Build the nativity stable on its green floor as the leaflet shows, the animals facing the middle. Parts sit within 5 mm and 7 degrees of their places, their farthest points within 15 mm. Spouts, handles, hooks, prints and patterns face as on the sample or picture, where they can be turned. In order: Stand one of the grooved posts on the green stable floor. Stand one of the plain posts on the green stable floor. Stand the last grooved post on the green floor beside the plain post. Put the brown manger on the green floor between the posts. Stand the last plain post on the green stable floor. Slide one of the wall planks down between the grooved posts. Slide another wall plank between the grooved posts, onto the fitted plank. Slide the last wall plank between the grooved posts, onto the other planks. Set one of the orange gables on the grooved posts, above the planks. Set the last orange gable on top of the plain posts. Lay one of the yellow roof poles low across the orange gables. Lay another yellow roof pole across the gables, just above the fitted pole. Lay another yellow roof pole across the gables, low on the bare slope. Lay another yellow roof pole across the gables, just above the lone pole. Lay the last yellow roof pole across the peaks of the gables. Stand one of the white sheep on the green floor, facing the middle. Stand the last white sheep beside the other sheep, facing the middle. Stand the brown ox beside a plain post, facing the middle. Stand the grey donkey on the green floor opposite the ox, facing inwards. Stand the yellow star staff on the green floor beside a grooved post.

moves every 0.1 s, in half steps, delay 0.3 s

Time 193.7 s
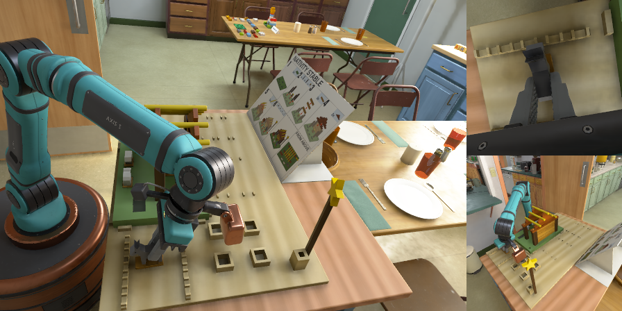C537 R475642349461591490475500597017

R480422533496562484500
R474424546498580482500
R467434555498592484500
R464448564500598486500
R463462568503600490500
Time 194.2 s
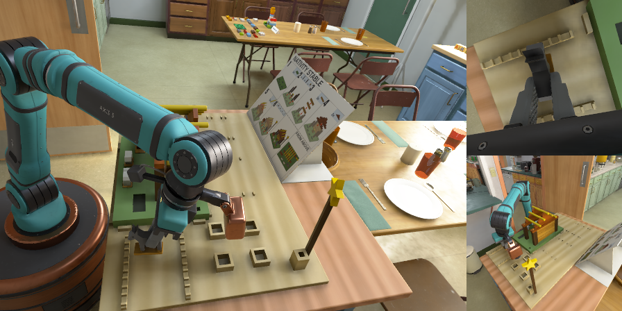C537 R473632352465594498500502600017

R462474572505602493500
R460488576508602499500
R463498580510602503500
R465510582513600506500
R467520579513594508500
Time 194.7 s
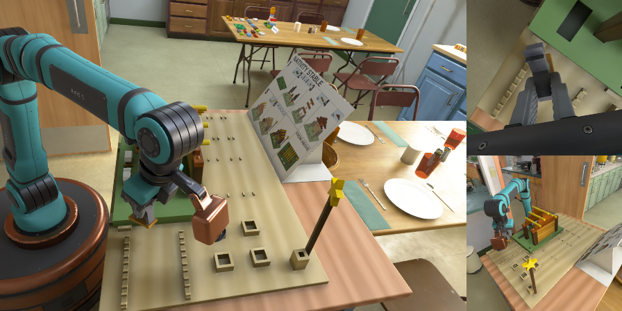C537 R467625364477596519561499579017

R472530573514582510500
R479536564512566511500
R485538549509544509500
R491534534
R493522519
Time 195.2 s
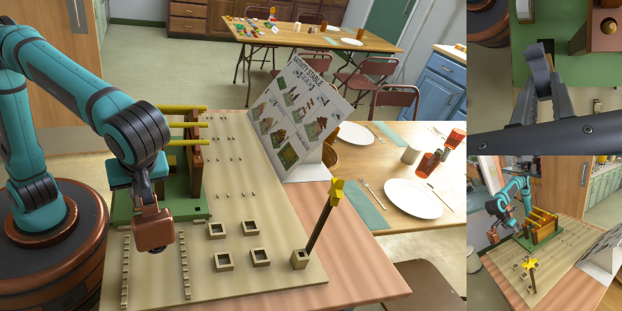C537 R461630380490592538596499529017

R495512511500504500500
hold
hold
hold
R498496502
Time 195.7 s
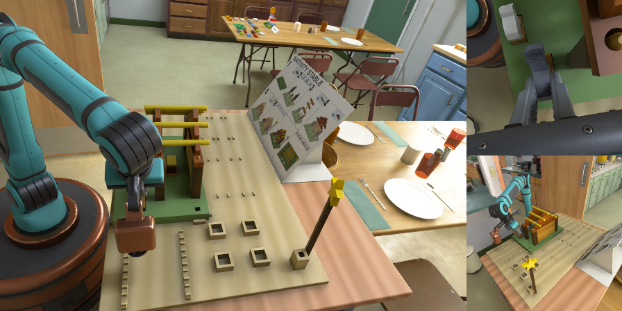C537 R460634383491591540598500521017

hold
R498500502
R500504502
R500510500
R498514500
R498514500
R498512502
R498506502500500500500
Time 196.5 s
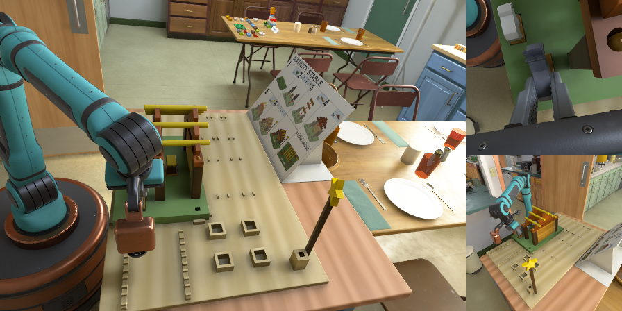C537 R461635383491591540598500521017

hold
R498500502
hold
hold
R498498502500500500519
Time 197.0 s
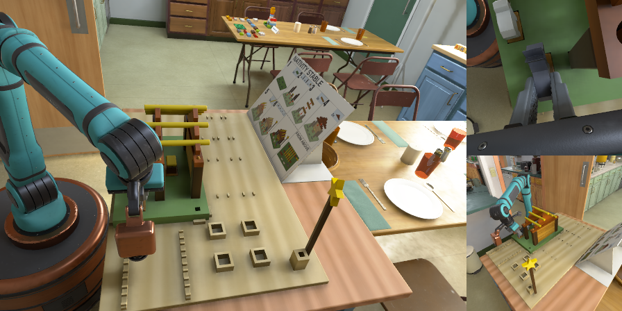C537 R461637383491591540598500521017

hold
hold
hold
hold
hold
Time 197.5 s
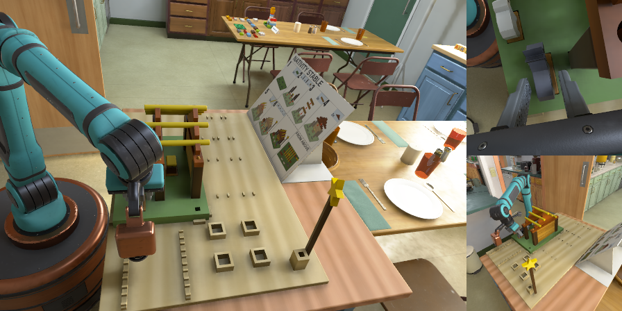C537 R461637383491591540598500521036

R499486496
R501470490
R503442477
R507414467
R514396458497496494500
R528388454496488486500
R552394452490476471500
R579402455486464456500
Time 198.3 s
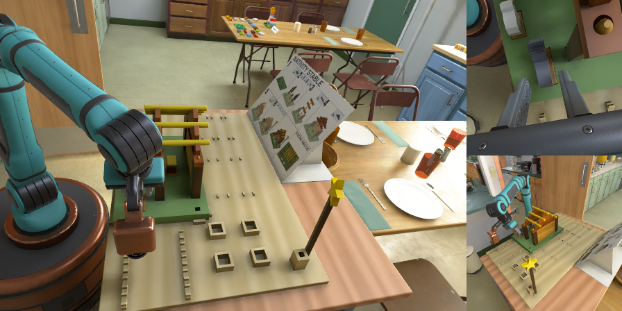C537 R462627378491591540598500522036

R607420459478456444500
R628436464473450439500
R643450470469448438500
R651460471467448440500
R658468474463448440500
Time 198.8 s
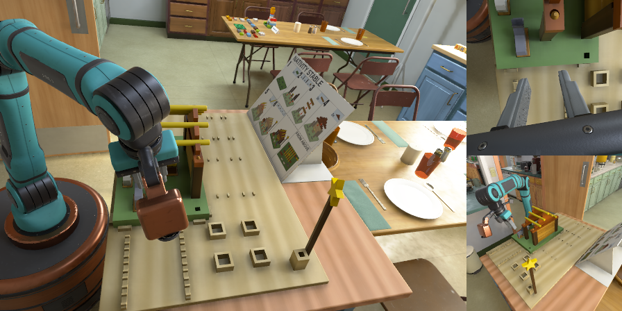C537 R479609369511595529585476546036

R662474477460448443500
R665478479456450446500
R667480483454452448500
R667482483452454448500
R667482485449454451500
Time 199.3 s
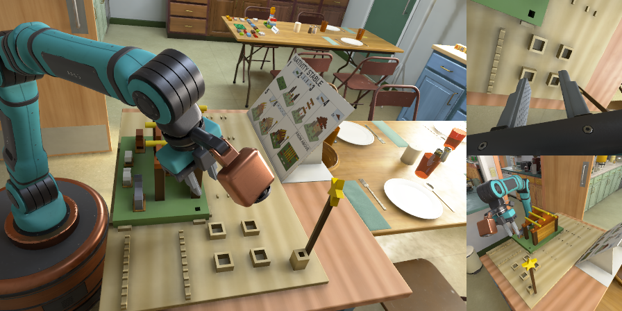C537 R506604363535592515557466575036

R664484487447458453500
R654484489448460457500
R636486491452466462500
R612488492459474469500
R584496496471482478500
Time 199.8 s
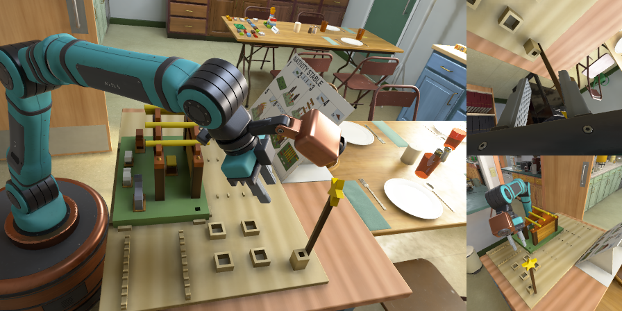C537 R539601360561579500520485597036

R556500498482490486500
R532504500491494491500
hold
hold
hold
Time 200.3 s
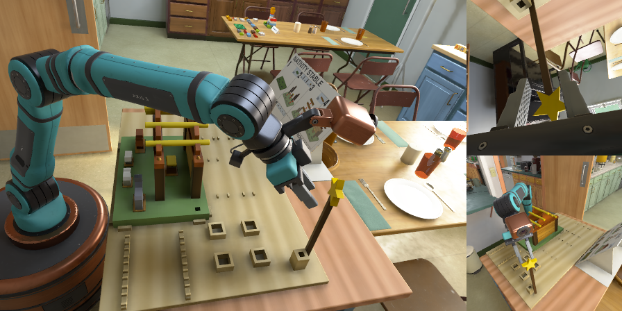C537 R553601358570572494509499600036

hold
R504502501
R510510501
R524524501
R536536499
R544544500
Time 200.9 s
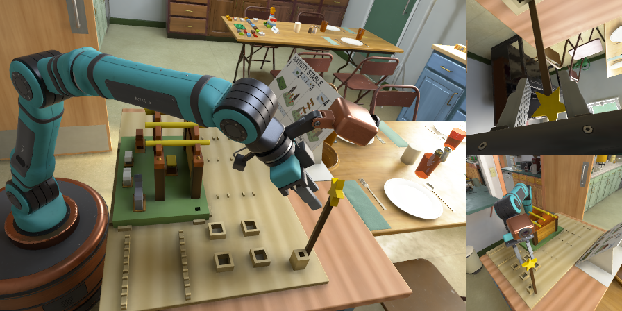C537 R554602358571571494509499600036

R544546498498500500500
R536536499
R524524501
R514512500
R506504501500500500500
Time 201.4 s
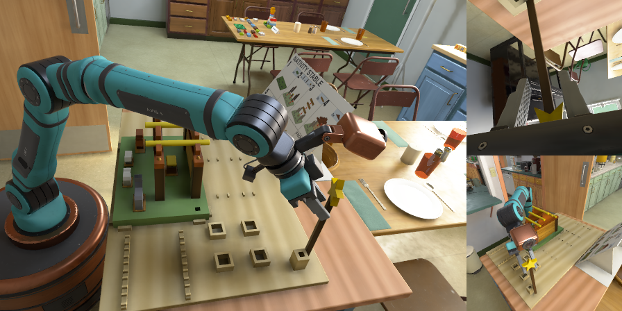C537 R561609358570571494509499600036

hold
hold
hold
R498496502500500500464
hold
